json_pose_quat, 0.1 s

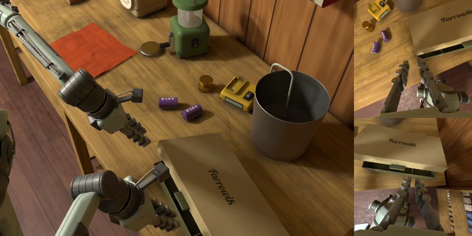R 494 -15 178, 50 14 -86, 25 -97 -1, 12. L 446 222 170, 46 14 -87, 25 -97 -2, 24. Camera 466 -399 949, 7 65 -76, 99 -12 0
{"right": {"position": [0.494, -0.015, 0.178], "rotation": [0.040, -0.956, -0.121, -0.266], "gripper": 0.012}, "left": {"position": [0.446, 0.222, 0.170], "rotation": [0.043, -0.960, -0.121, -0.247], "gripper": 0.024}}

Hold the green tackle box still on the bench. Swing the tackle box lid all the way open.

{"right": {"position": [0.510, -0.009, 0.144], "rotation": [0.048, -0.938, -0.145, -0.312], "gripper": 0.000}, "left": {"position": [0.441, 0.206, 0.131], "rotation": [0.050, -0.943, -0.146, -0.294]}}
